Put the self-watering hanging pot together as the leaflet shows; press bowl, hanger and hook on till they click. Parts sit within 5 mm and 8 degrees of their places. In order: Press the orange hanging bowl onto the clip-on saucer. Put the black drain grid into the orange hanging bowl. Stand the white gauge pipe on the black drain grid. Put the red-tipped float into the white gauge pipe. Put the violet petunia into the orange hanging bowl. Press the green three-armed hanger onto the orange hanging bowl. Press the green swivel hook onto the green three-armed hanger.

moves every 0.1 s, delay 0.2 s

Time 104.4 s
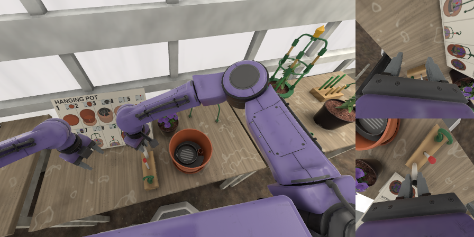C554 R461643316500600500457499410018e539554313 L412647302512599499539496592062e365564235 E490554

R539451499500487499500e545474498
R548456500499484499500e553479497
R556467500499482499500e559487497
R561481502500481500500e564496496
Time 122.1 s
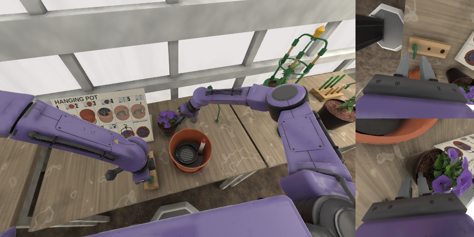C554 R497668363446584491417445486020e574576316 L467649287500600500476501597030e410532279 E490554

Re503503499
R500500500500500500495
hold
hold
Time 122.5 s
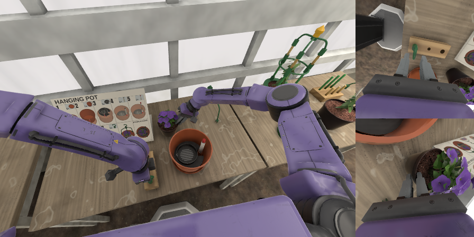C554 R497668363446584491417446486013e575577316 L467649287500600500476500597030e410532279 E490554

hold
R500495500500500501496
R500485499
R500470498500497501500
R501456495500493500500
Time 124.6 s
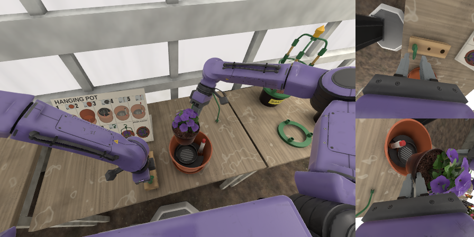C554 R515631336470585457452448429013e593559308 L467649287500600500476501597030e410533279 E490554

hold
hold
hold
hold
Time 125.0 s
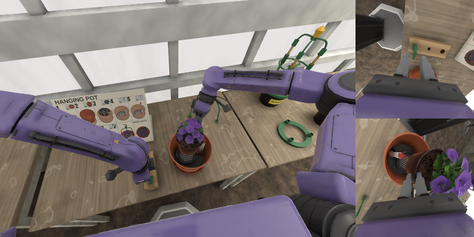C554 R516633330473585455457448426013e594559307 L467649287500600500476501597030e410533279 E490554

R499502500
R498506501500500499500
R498513501
R499519501
R500525500
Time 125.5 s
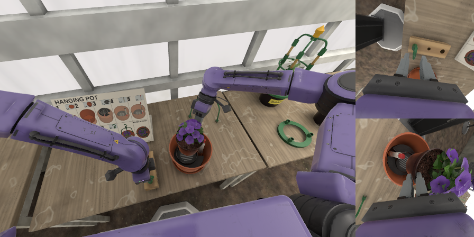C554 R516634330474585455457448426013e593559308 L467649287500600500476501597030e410533279 E490554

R500529500
R500532499
R500532499e495518505
R500531500
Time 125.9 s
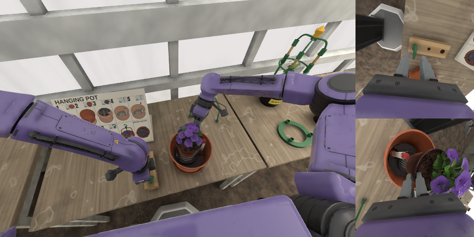C554 R516643331474586455457448426013e591563309 L467649287500600500476501597030e410533279 E490554

R500527500
R500523500
R500519499
R500516499
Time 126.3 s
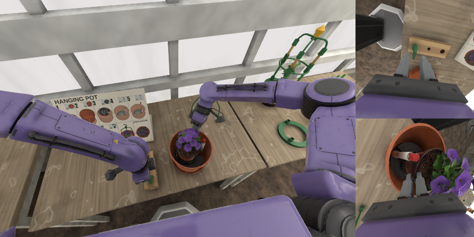C554 R516653331474586455457448426013e590568311 L467649287500600500476500597030e410532279 E490554

R500512499
R500508500
hold
hold
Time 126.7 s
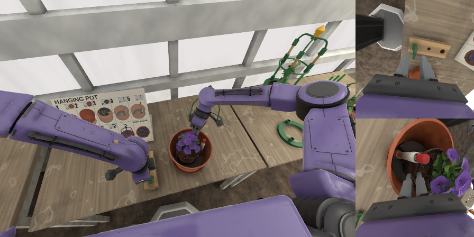C554 R516658331474586455457449426013e589570311 L467649287500600500476500597030e410532279 E490554

R500500499
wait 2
R500501499499500500510
R500501499499500500504
hold
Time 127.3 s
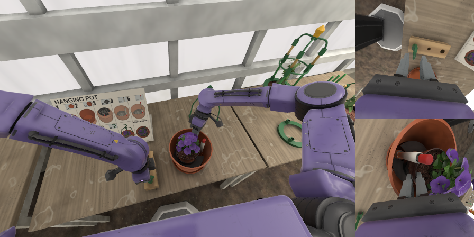C554 R516659331474586456457449426013e588570312 L467649287500600500476501597030e410532279 E490554

hold
R502495503
R505487508
R509475515
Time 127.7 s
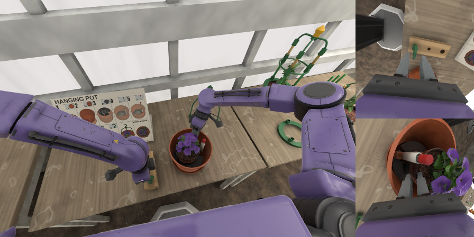C554 R516659331474585455457448426017e588570312 L467649287500600500476500597030e410532279 E490554

R513462522e506485496
R516455531502500499500e505483496
R517454541505499497500e499481498
R518458550509499495500e493482501
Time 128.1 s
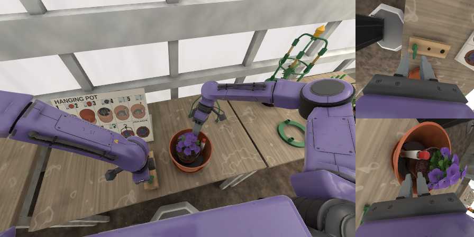C554 R520649337474586455457448426017e590566311 L467649287500600500476500597030e410532279 E490554

R518464558512498493500e486482503
R519466561514499492500e483484505
R521464560515498491500e482483504
R522462560516498491500e482485504
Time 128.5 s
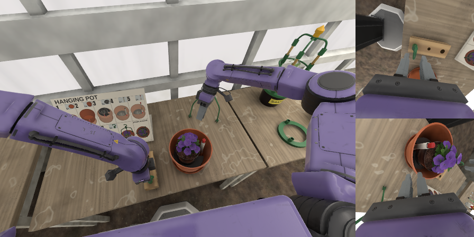C554 R526636355480592465455460420017e587561311 L467649287500600500476500597030e410532279 E490554

R524463560516498491500
R524469562517499491500
R525479564517499491500
R522490560516499491500
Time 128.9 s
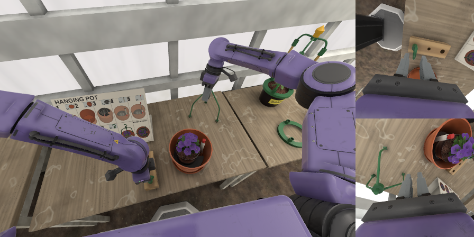C554 R533624375490598482454479414017e580556313 L467649287500600500476500597030e410533279 E490554

R518498550514498492500
R512502534510499494500
R507502519
hold
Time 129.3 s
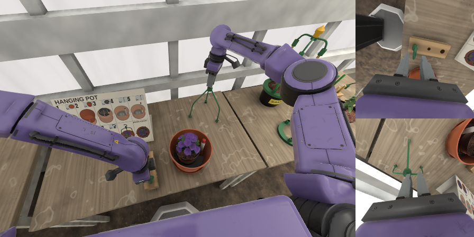C554 R540622391499600497454497411017e571558315 L467649287500600500476501597030e410533279 E490554

hold
hold
hold
hold
R501510501501500500515
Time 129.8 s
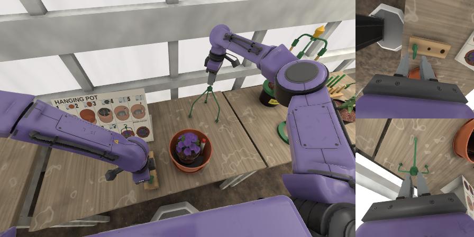C554 R540622393500600499454499411017e570559316 L467649287500600500476500597030e410533279 E490554

R502520501
R502526501
R501524500e503511500
R500516500e502510501
